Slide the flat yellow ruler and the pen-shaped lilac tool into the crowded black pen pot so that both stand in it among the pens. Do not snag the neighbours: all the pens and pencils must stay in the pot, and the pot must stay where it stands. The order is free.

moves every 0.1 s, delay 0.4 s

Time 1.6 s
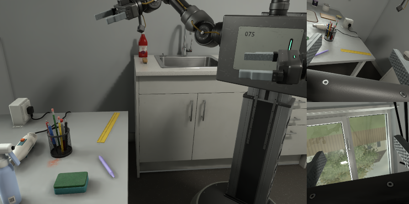C521 R451505473418530452552507415110e506464565 L560530402410507543541479589110e667560345

hold
R500501500 L500502500
R500506500e500506500 L500506500e500506500
R500512500e500513500 L500512500e500512500
R500519500e500519500 L500518500e500519500
R500523500e499521499 L500523500e501523501
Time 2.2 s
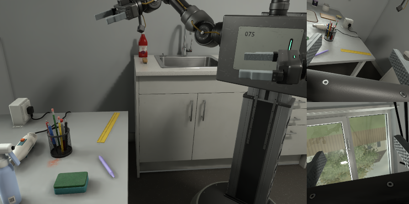C521 R451505473418530452552507415110e506464565 L560530402410507543541479589110e667560345

R500527500e497523499 L500527500e502526502
R500525500e498523499 L500525500e502524501
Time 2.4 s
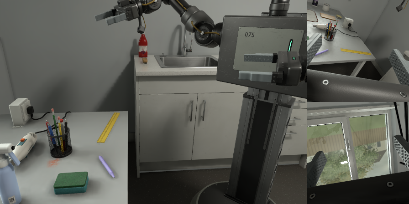C521 R451507473418530452552507415110e506465565 L560532402410507543541479589110e667561345

R500522500e499522500 L500522500e501522500
R500519500e501520500 L500519500e499520499
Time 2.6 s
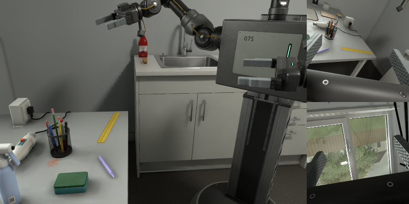C521 R451511473418530452552507415110e506469565 L560536402410507543541479589110e667564345

R501520500e501521500 L501520500e500521500
R501521500e500521500 L500521500e500522500
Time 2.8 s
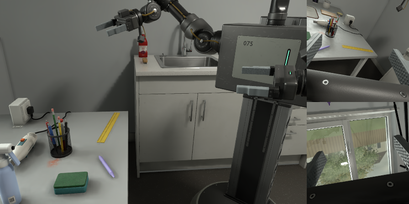C521 R451517473418530452552507415110e505474565 L560542402410507543541479589110e667570345

R500521500e500521500 L500521500e500521500
R500521500e500521500 L500521500e500521500
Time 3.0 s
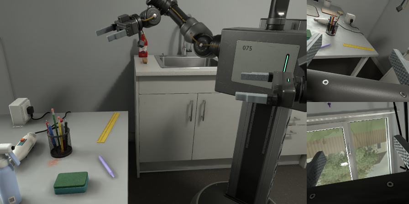C521 R451520473418530452552507415110e505478565 L560545402410507543541479589110e667574345

R500521500e500521500 L500522500e500522500
R500521500e500521500 L500522500e500522500
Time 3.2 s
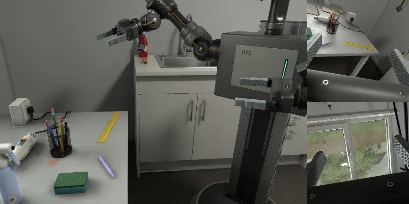C521 R451526473418530452552507415110e505482565 L560550402410507543541479589110e667578345

R500520500e500521500 L500521500e500521500
R500519500e501520500 L500519500e500519499
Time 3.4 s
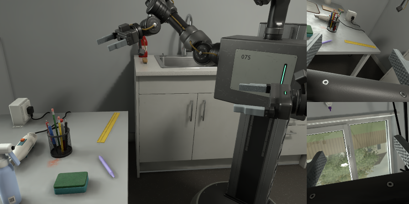C521 R451529473418530452552507415110e505487565 L560554402410507543541479589110e667583345

R500521500e500521500 L500521500e500521500
R500521500e500521500 L500521500e500521500
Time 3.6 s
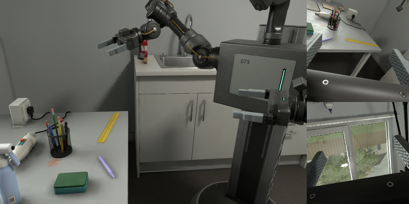C521 R451534473418530452552507415110e505491565 L560559402410507543541479589110e667587345

R500521500e500521500 L500520500e500520500
R500517500e502520501 L500517500e499517498
